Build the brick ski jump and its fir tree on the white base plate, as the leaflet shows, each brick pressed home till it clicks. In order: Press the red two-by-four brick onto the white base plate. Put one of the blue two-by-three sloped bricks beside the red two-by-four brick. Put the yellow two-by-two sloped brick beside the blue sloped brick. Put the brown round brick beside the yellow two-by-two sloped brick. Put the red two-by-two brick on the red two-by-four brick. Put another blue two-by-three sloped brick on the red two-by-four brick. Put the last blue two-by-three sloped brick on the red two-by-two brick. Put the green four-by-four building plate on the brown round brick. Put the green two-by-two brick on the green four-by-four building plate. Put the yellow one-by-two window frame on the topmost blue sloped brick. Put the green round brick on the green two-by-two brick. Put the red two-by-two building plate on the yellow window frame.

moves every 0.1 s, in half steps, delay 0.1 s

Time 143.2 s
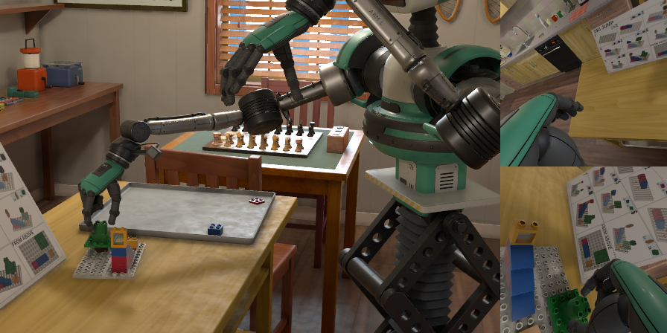C515 R418637644499600503427501432024t515519624i515574625m506544566r490542557l478541553e507584703 L505547544501600500596499527096t515512623i521394624m504394625r487393622l472396602e583554519

R500466500m500500506r500499507l501498504
R501478498498500499500r500499505l500500503
R500488500r500499503l500501503
Rr500500502l501500502
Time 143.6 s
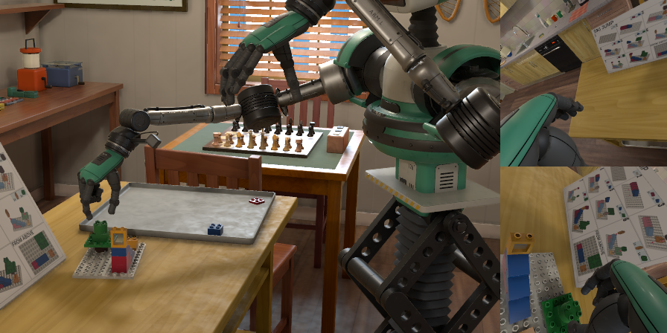C515 R417631643499600502427501432025t515518624i515575625m506543573r490540565l478539558e506581704 L505547544501600500596499527096t515512623i521394624m504394625r487393622l472396602e584553519

Rr500500501l501500501
Rm500500501
hold
Rt500497501i500505501
Rt500488502i500515502
Rt500478501i500524500l500500501
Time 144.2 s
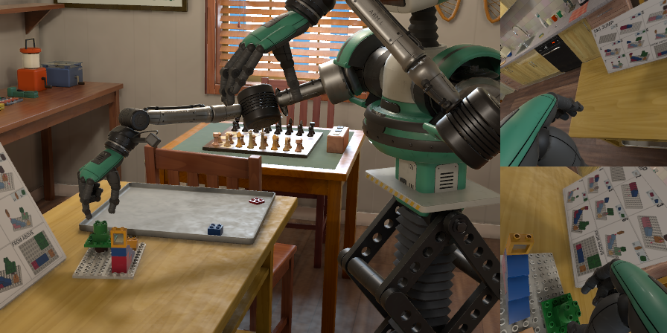C515 R417631644499600502427501432030t515516625i515578626m506543574r490540566l479539559e506581704 L505547544501600500596499527096t515512623i521394624m504394625r487393622l472396602e584553519

Rt501476498i501523497
Rt501482497i501514497
hold
hold
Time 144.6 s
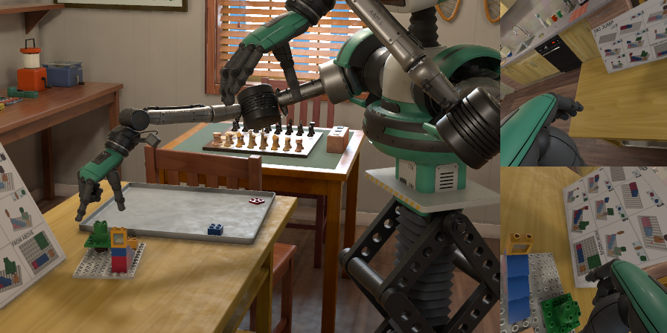C515 R417631644499600502427501432069t515489624i515603625m506543574r490540566l479539560e506581704 L504547544501600500596499527096t515512623i521394624m504394625r487393622l472396602e584553519

hold
R503488502
R509478509t500507502i500497501
R526480528t500510501i500492501
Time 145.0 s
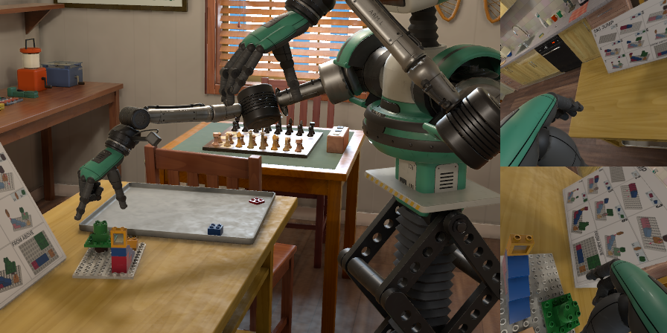C515 R418629644499600502427501432071t515488623i515605624m506543574r490540566l479539560e506581705 L504547544501600500596499527096t515512623i521394624m504394625r487393622l472396602e584553519

R546490548i500489501
R562502566501498498500t499505500i499494500
R572510576
R577514579t500509501i500492501m500500499r500500499l500500499
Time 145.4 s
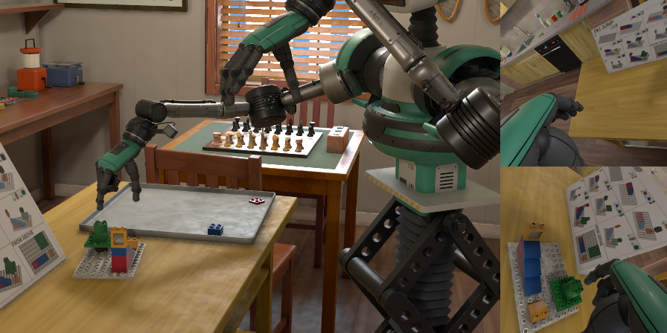C515 R430629657499600503427501431056t515498624i515595625m506543574r490540566l479539560e513584725 L504547544501600501596499527096t515512623i521394624m504394625r487393622l472396602e584553519

R577514579t500502500i500498500m500501500r499500500
R577514579t500506501i500494501m500500499r500500499
R577514579502498497500t500498500i500502500m500500501r500500501e564466590
R577514579l501500501
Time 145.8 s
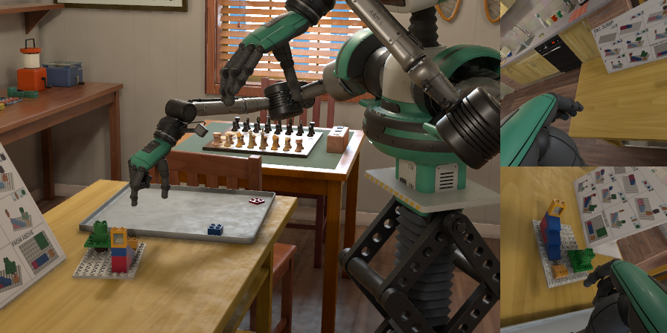C515 R444631672499600503427501431047t515504625i515589626m506543574r490540565l478539559e523583741 L504547544501600501596499527096t515512623i521394624m504394625r487393622l472396602e584553519

R577514579i500503499
R577514579500498496500t500499499
R576514581
R576514581
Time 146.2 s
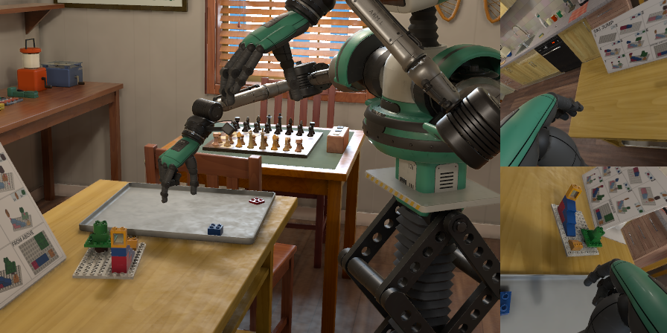C515 R460634689501600503428503431051t515501625i515592625m506543575r490540567l479539560e537572757 L505547544501600501596499527096t515512623i521394624m504394625r487393622l472396602e584553519

R577514579501498498500
R575514578
R575514578
R575514578502500497500
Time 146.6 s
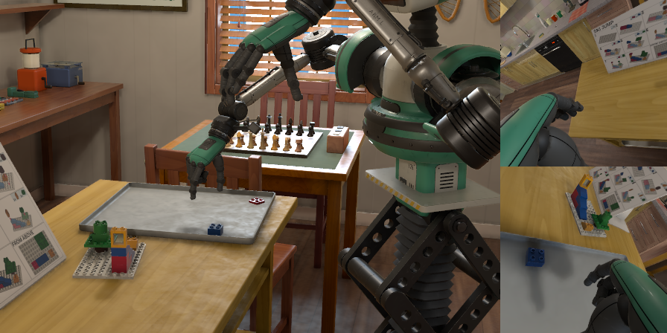C515 R476637706502600503429504430052t515501624i515592625m506543575r490540567l479539560e550551766 L505547544501600501596499527096t515512623i521394624m504394625r487393622l472396602e584553519

R575514580
R575514580
R576514581501498498500
R576514581
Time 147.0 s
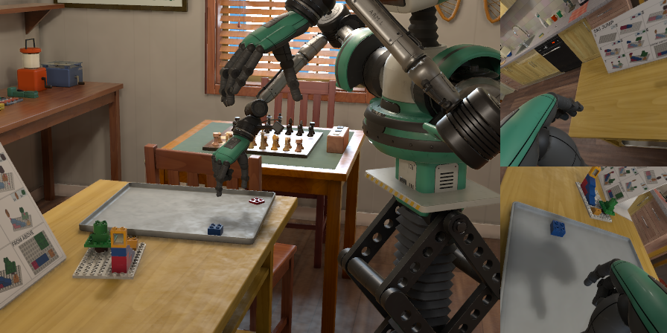C515 R492640723503600504428505430052t515501624i515592625m506543575r490540567l479539560e561535766 L504547544501600501596499527096t515512623i521394624m504394625r487393622l472396602e584553519

R579516580502498497500
R579516580
R578516578
R571514569500498496500
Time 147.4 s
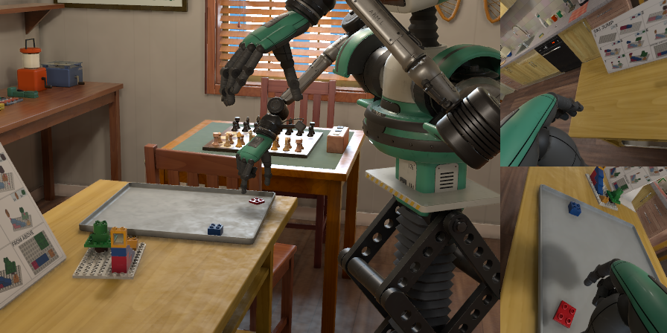C515 R508643740503600505429506430052t515501624i515592625m506543575r490540567l479539560e578534767 L505547544501600501596499527096t515512623i521394624m504394625r487393622l472396602e584553519

R561512559
R542508544
R525506525
R512502511
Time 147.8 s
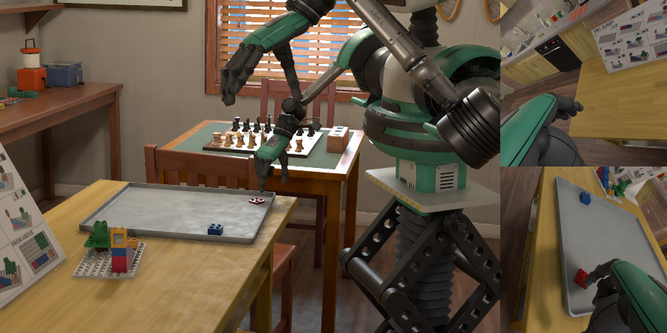C515 R519645751505600505430506429052t515501624i515592625m506543575r490540567l479539560e591537766 L505547544501600501596499527096t515512623i521394624m504394625r487393622l472396602e584553519

hold
hold
hold
R498506499
R497510498
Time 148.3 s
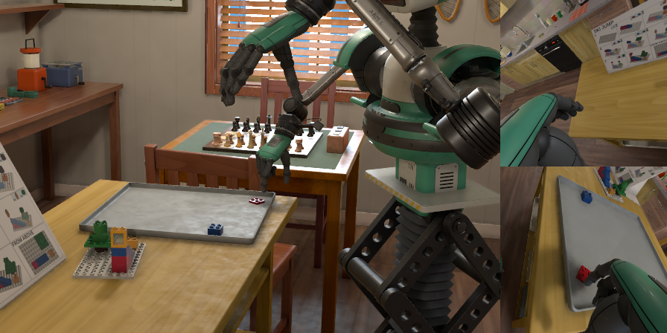C515 R520646752505600505430507429052t515501624i515592625m506543575r490540567l479539560e592537765 L505547544501600500596499527096t515512623i521394624m504394625r487393622l472396602e584553519

R496516500
R497520498
R499518497
R500514500
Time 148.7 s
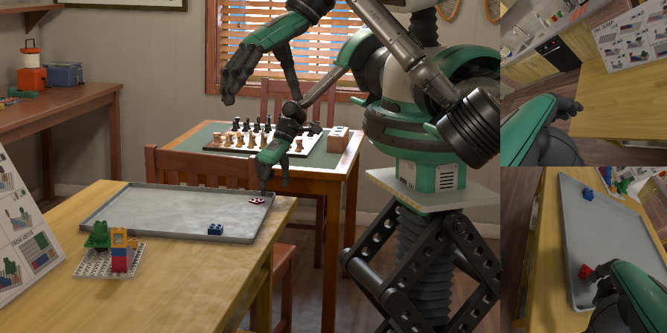C515 R520649751505600505430507429052t515501624i515592625m506543575r490540567l479539560e590539766 L505547544501600500596499527096t515512623i521394624m504394625r487393622l472396602e584553519

hold
R498502499
R494498494
R490498490
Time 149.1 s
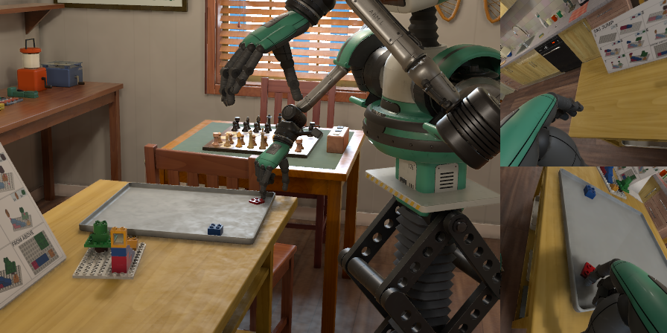C515 R519651751505600505430507429052t515501624i515592625m506543575r490540567l479539560e589540767 L505547544501600500596499527096t515512623i521394624m504394625r487393622l472396602e584553519

R487500486
R485500482
R484500484
R486500488
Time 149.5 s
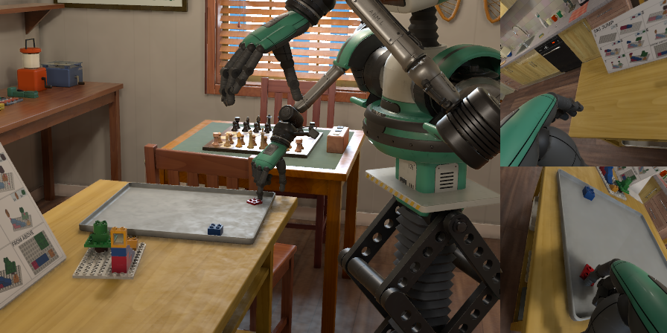C515 R517651749505600505430507429052t515501624i515592625m506543575r490540567l479539560e586540767 L505547544501600500596499527096t515512623i521394624m504394625r487393622l472396602e584553519

R493500492
R497498496
R500488500
R502478501
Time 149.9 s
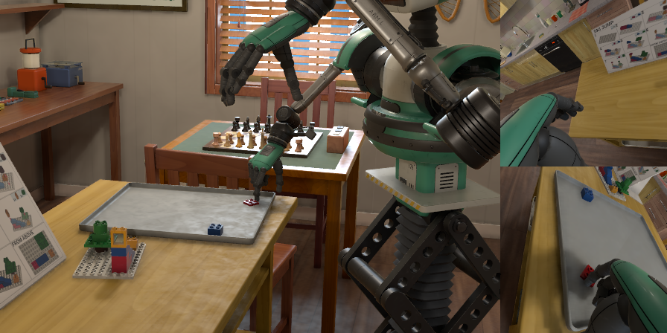C515 R515650747505600505430507429051t515501624i515592625m506543575r490540567l479539560e585539767 L505547544501600500596499527096t515512623i521394624m504394625r487393622l472396602e584553519

R502482501
hold
hold
hold
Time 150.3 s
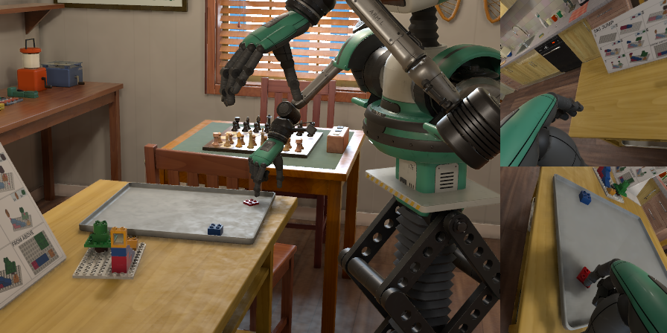C515 R515648747505600505430507429051t515501624i515592625m506543575r490540567l479539560e586538767 L505547544501600500596499527096t515512623i521394624m504394625r487393622l472396602e584553519

R498490499500498500500t500504497i500493493e497490498
R497478496500492500500t500510491i500488485
R497476494500482500500t501513484i501488484
R493480492500472500500t501510486i501496492
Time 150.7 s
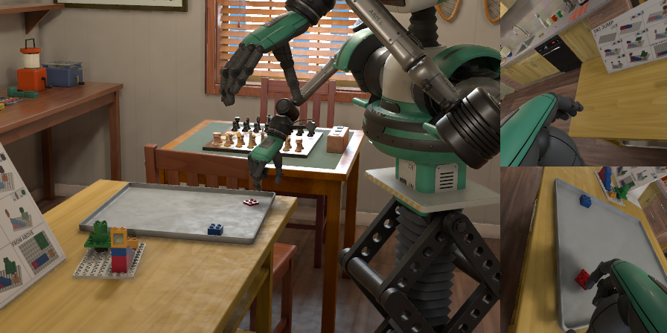C515 R515645746505600505433507426037t515510618i515580614m506543575r490540567l479539560e586537767 L505547544501600500596499527096t515512623i521394624m504394625r487393622l472396602e584553519

R490488492497466501500t500503492i501497496
R489498491497464501500t499500499i500501500r500500499
R489502491498462499500t499501501i500498499m500500498l500500499
R490504490498462499500t500502499m500500499
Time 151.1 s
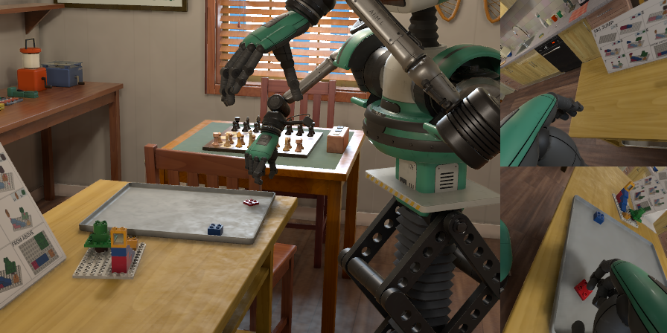C515 R513643745503600505453506412030t516516608i516577608m506543575r490540566l479539560e584539767 L505547544501600500596499527096t515512623i521394624m504394625r487393622l472396602e584553519

R490504490498462499500t500501500i500500499
R491504491498462499500t501504499i501497499m500500499r500500498l500500499
R491504491498464499500t500501499i500499500m500500501r500500501l500500501
R490506490498464499500r500500501
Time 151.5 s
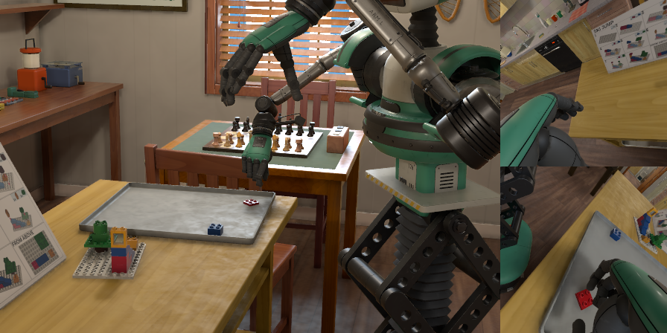C515 R511644742502600504483504402025t516519607i517575607m506543573r490540565l479539559e576544769 L505547544501600500596499527096t515512623i521394624m504394625r487393622l472396602e584553519

R490506490498462499500
R491504491497462501500
R491504491497464501500
R491504491498464499500
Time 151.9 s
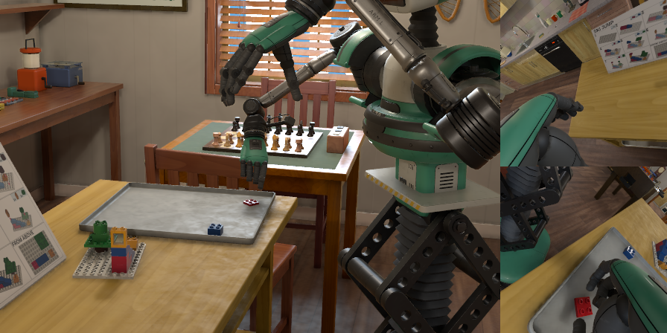C515 R509645741501600502508502400026t516518606i516575608m506543575r490540566l479539560e571547769 L504547544501600500596499527096t515512623i521394624m504394625r487393622l472396602e584553519

R490504490500462500500
R490504490500462500500
R490506490498462499500
R490506490498464499500
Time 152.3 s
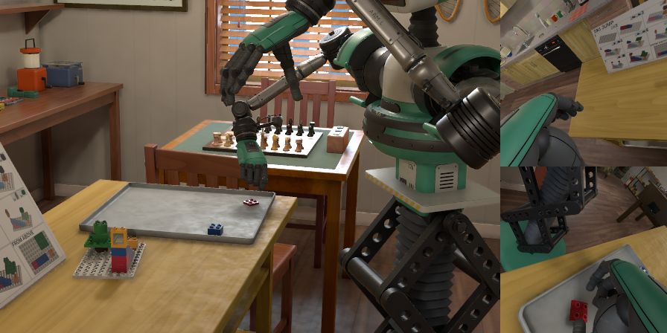C515 R507646739500600502535502406026t516518606i516575608m506543575r490540566l479539560e563550769 L505547544501600500596499527096t515512623i521394624m504394625r487393622l472396602e584553519

R491510491498464499500
R491514491498468499500
R495520493500476500500
R497520496500488500500
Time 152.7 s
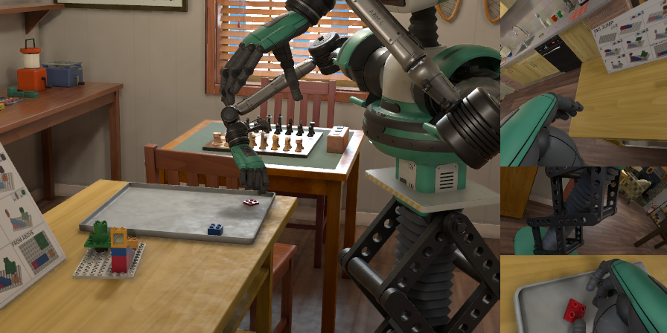C515 R505649737500600500557500418026t516518606i516575608m506543575r490540566l479539560e556554767 L505547544501600500596499527096t515512623i521394624m504394625r487393622l472396602e584553519

R498512499500496500500
R500504500
hold
hold
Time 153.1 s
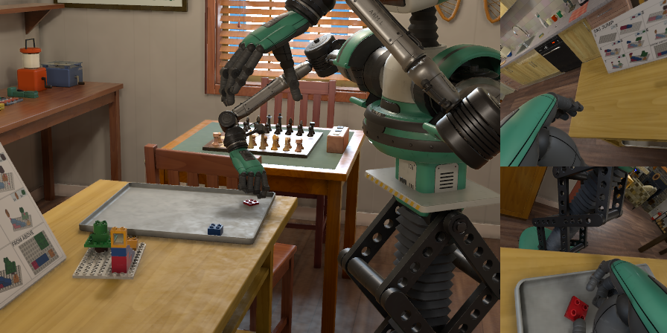C515 R505651736500600500560500420026t516518606i516575608m506543575r490540566l479539560e553556767 L505547544501600500596499527096t515512623i521394624m504394625r487393622l472396602e584553519

R500508504500498500500
R500518509
R501524507
R501522503
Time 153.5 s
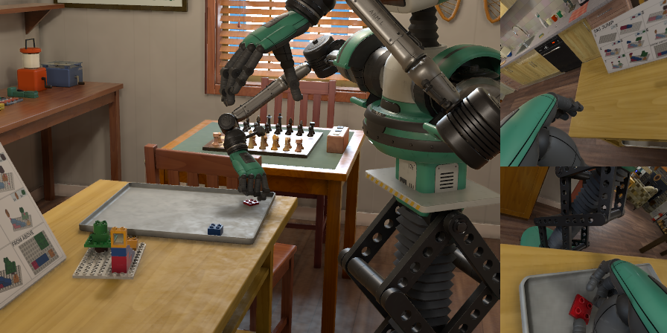C515 R505654738500600500560500420026t516518606i516575608m506543575r490540566l479539560e551557766 L505547544501600500596499527096t515512623i521394624m504394625r487393622l472396602e584553519

R500514500
hold
hold
Rt501502500i500497500
Rt501505500i500495500
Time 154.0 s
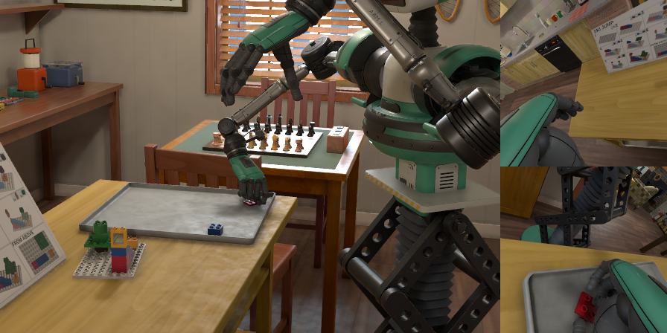C515 R505656738500600500560500420026t516518606i516575608m506543575r490540566l479539560e551557766 L505547544501600500596499527096t515512623i521394624m504394625r487393622l472396602e584553519

Ri501495500
Ri501495500
Ri500495500
Rt500501500i500495500
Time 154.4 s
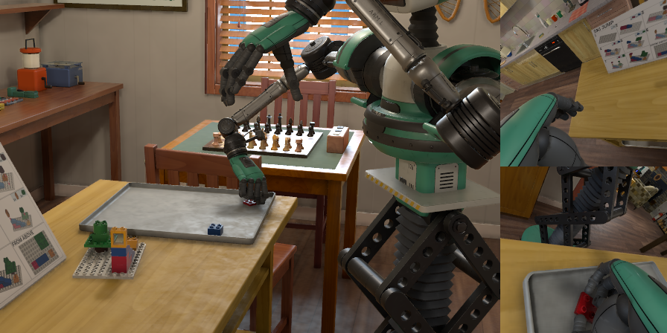C515 R505656738500600500560500420018t517523606i517568608m506543575r490540566l479539560e551557766 L505547544501600500596499527096t515512623i521394624m504394625r487393622l472396602e584553519

Rt501503500i501495500
Rt500501500i500499500
Rt500502499i500497499m500500499r500500499l500500499
Rt500505498i501495497m500500497r500500497l500500497
Rt500507497i501493496l501500497
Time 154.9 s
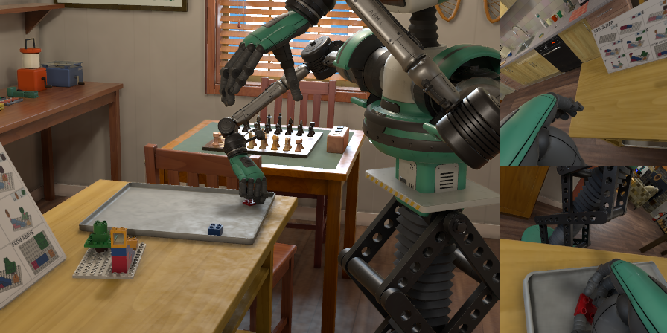C515 R505656738500600500560500420016t517524607i517566608m507543574r490540566l478539559e551557766 L505547544501600500596499527096t515512623i521394624m504394625r487393622l472396602e584553519

Rm500500497r500500497
Rm500500497r500500497l501501498
Rm500500497r500500497l501500498
Rt500505498m500500497r500500497l500500498
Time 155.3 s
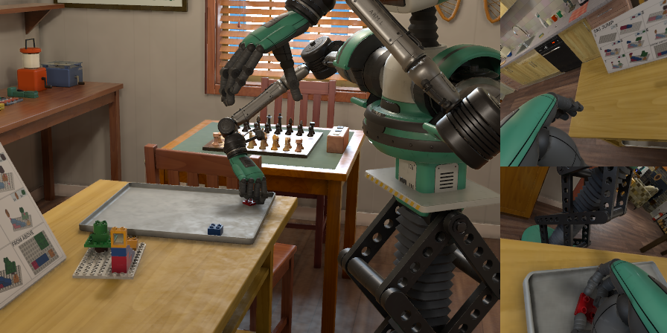C515 R505656738500600500560500420015t517525607i517567608m507543570r490540562l479540556e551557766 L505547544501600500596499527096t515512623i521394624m504394625r487393622l472396602e584553519

Rm500500497r500500497l500500498
hold
Rm500500497r500501498l500501498
hold
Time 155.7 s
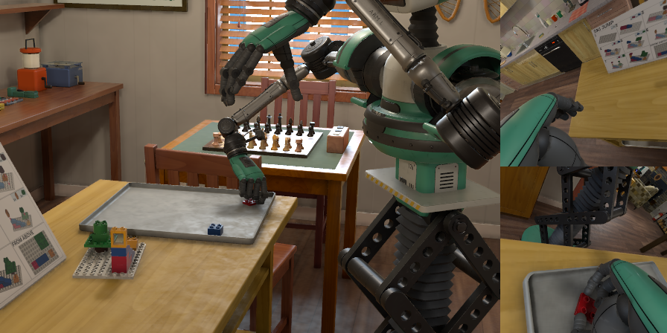C515 R505656738500600500560500420015t517525607i517567608m507544566r490540559l479540553e551557766 L505547544501600500596499527096t515512623i521394624m504394625r487393622l472396602e584553519

R500498500
R497490496500502500500m500501498r500501499l500501498
R495480488499506502500
R487476465499516502500
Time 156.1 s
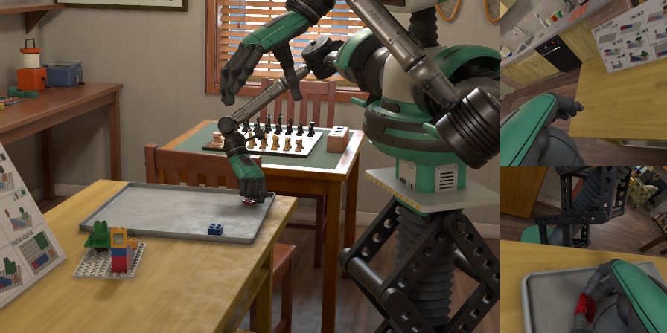C515 R504654737500600500559500419016t517525607i517567608m507544563r490541557l478542551e552556766 L504547544501600500596499527096t515512623i521394624m504394625r487393622l472396602e584553519

R477476442500526500500r499501499
R473478425500534500500
R471480420500538500500
R468482421500538500500
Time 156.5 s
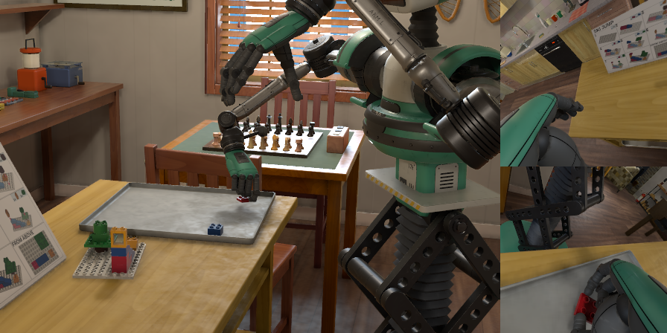C515 R500650724500600501542501409016t517525607i517567608m507545563r490542556l478542551e552556766 L505547544501600500596499527096t515512623i521394624m504394625r487393622l472396602e584553519

R468484421499538502500
R470484422499538502500
R472482423497540501500
R470482422498540499500
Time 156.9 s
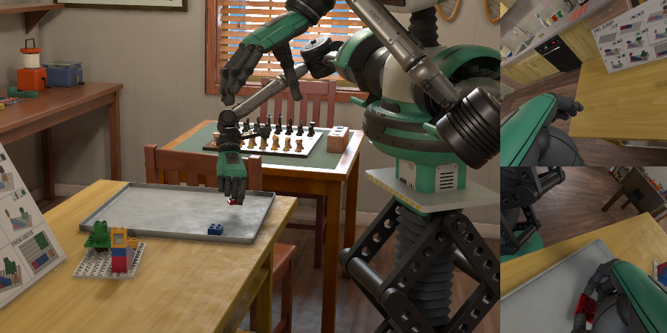C515 R493646706500600501511501401016t517525607i517567608m507545563r490542556l478542551e549557765 L505547544501600500596499527096t515512623i521394624m504394625r487393622l472396602e584553519

R470484422500538500500
R467484423499538502500
R466484424499538502500
R465482423500540500500
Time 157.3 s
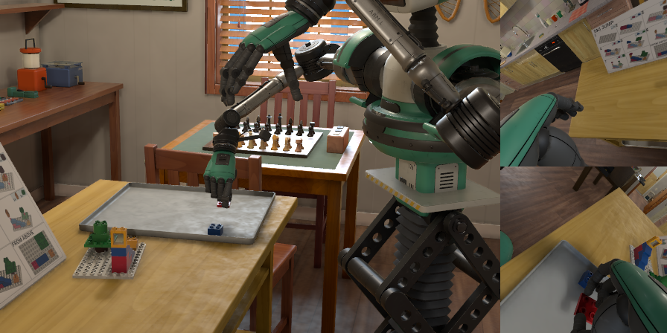C515 R487643691500600501487501401016t517525607i517567608m507545563r490542556l478542551e545559764 L505547544501600500596499527096t515512623i521394624m504394625r487393622l472396602e584553519

R462480424500540500500
R460482423500540500500e453510474
R459484425500540500500
R457482426499538502500
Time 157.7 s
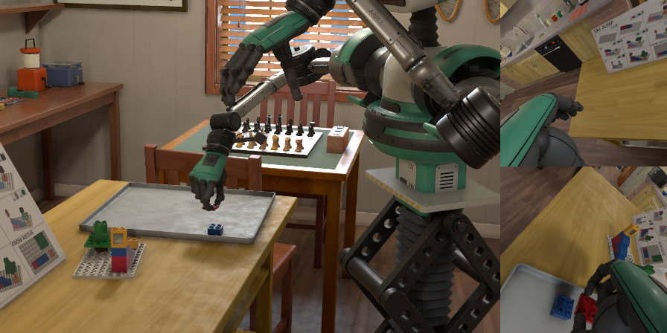C515 R479640675501600502459502409016t517525607i517567608m507545563r490542556l478542551e537562759 L505547544501600500596499527096t515512623i521394624m504394625r487393622l472396602e584553519

R457482428497538501500
R455480429497540501500
R452482430500540500500
R451482432500540500500
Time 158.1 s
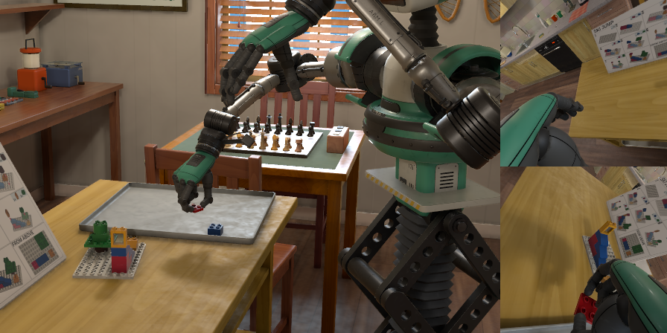C515 R469636659501600501435501424016t517525607i517567608m507545563r490542556l478542551e526565751 L505547544501600500596499527096t515512623i521394624m504394625r487393622l472396602e584553519

R450484433500540500500
R449484435500540500500
R449484435500540500500e450508425
R448484437500540500500
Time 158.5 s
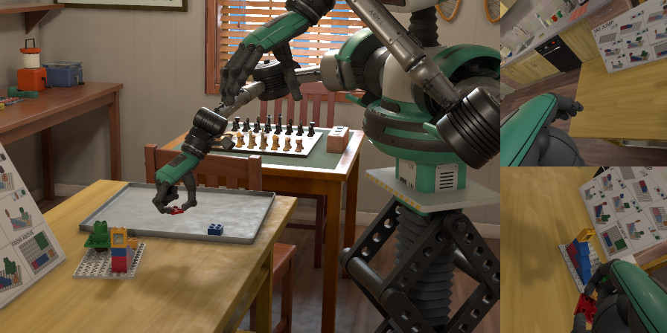C515 R459632645502600501416502445016t517525607i517567608m507545563r490542556l478542551e515569737 L504547544501600500596499527096t515512623i521394624m504394625r487393622l472396602e584553519

R448484437500538500500
R448484437500538500500
R445482438500540500500
R444484437500540500500
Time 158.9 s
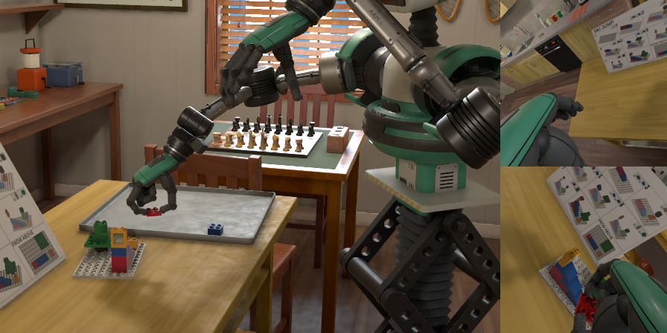C515 R447629631503600500404503471016t517525607i517567608m507545563r490542556l478542551e506570719 L504547544501600500596499527096t515512623i521394624m504394625r487393622l472396602e584553519

R446484436500538500500
R451486441502534501500t499506496i501492497r500501499e488488390
R456490448502530501500
R471500466500522500500
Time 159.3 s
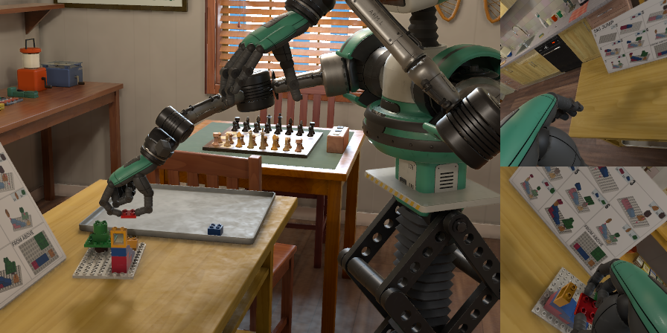C515 R436626618503600500400503497016t517525607i517567608m507545563r490543556l478542551e502570696 L504547544501600500596499527096t515512623i521394624m504394625r487393622l472396602e584553519

R486510483500512500500
R495510497
R497506501
hold
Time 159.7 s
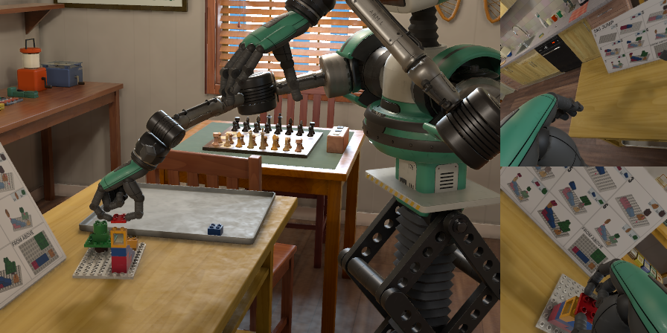C515 R433627614503600500400503505016t517525607i517567608m507545563r490543556l478542550e503569686 L505547544501600500596499527096t515512623i521394624m504394625r487393622l472396602e584553519

hold
R502504501498500503500
R502508501495502504500
R501510503
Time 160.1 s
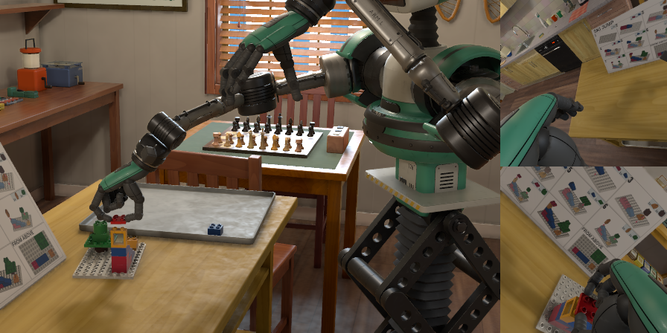C515 R433628614502600499400502506016t517525607i517567608m507545563r490543556l478542550e503570686 L505547544501600501596499527096t515512623i521394624m504394625r487393622l472396602e584553519

R499510502496500503500
R500510500
R500508500
hold
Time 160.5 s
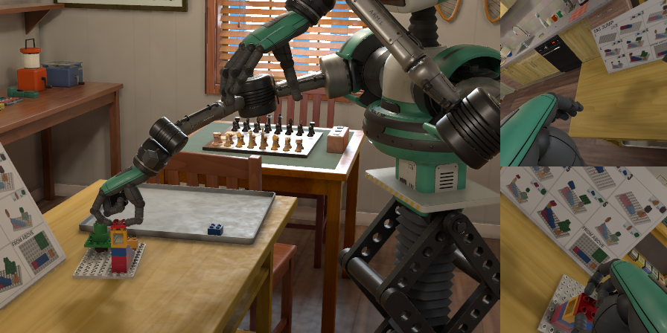C515 R433630614500600497400500506016t517525607i517567608m507545563r490543556l478542550e503571688 L504547544501600500596499527096t515512623i521394624m504394625r487393622l472396602e584553519

hold
hold
R503506499
R503512499
R503516499
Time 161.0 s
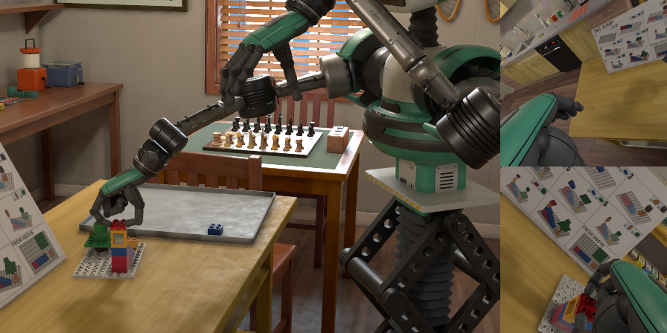C515 R433631614500600496400500506016t516525606i517567608m507545563r490543556l478542550e503572687 L505547544501600500596499527096t515512623i521394624m504394625r487393622l472396602e584553519

R503518499t500504498
R503516499
hold
hold
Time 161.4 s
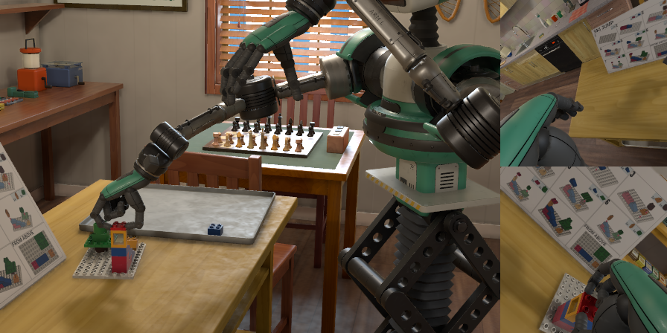C515 R433632614500600496400500506016t516526606i517568608m507545563r490543556l478542550e503572687 L505547544501600500596499527096t515512623i521394624m504394625r487393622l472396602e584553519

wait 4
R503508499t500503499i501493498
R503506499t500501500i500498500
R503504499t500499500i500501500
R503502499t500498500
Rt500497500i500502499
R500498500t500497500i500502500
R500490500t499495500i499506500m500499502r500499502l500499501
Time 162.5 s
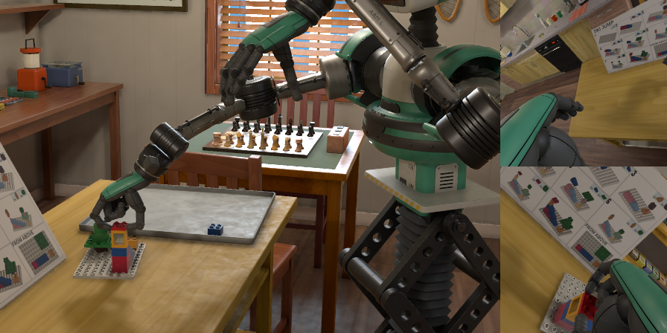C515 R433633614500600497400500506018t516524606i517570608m507545563r490543556l478542550e503573687 L504547544501600500596499527096t515512623i521394624m504394625r487393622l472396602e584553519

R500482500t500496500i499505500m500499506r500499504l500499503
R499468502m500498507l501498506
R499454502t500497501i499503500m500500506r500499506l500499504
R500438500t499492508i499508507m500501505r500500504l500500502e493468505
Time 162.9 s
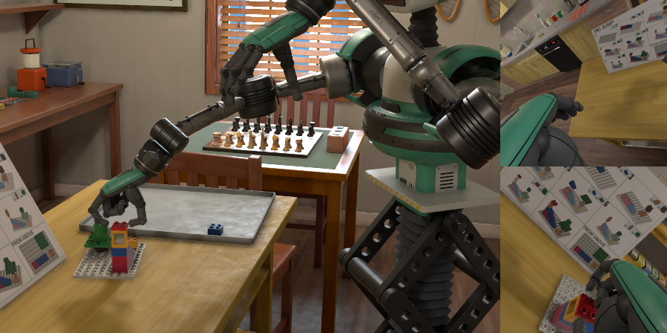C515 R433628614500600496400500506025t516519606i516576608m507543569r490542560l478540555e503570688 L504547544501600500596499527096t515512623i521394624m504394625r487393622l472396602e584553519

R503430499t499489513i499512515m500501504r500501503l500500502
R502432501t500486515i500515515r500500502
R502446501t500489510
R500462500t501493505i500504503l501500502
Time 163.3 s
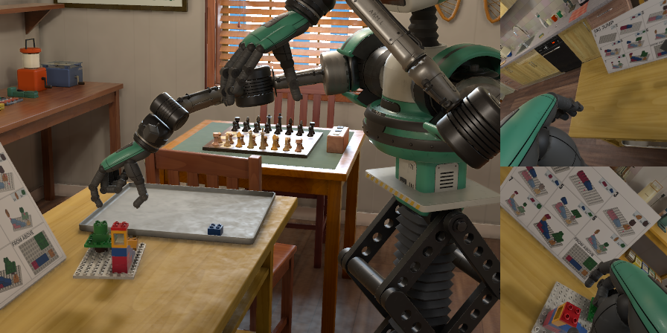C515 R433616614500600497400500506045t515507620i515590623m507544574r490542564l478540557e502565689 L505547544501600500596499527096t515512623i521394624m504394625r487393622l472396602e584553519

R498478499t502497502r500499501
R500490500
Rt499499500r500499501l500499501
hold
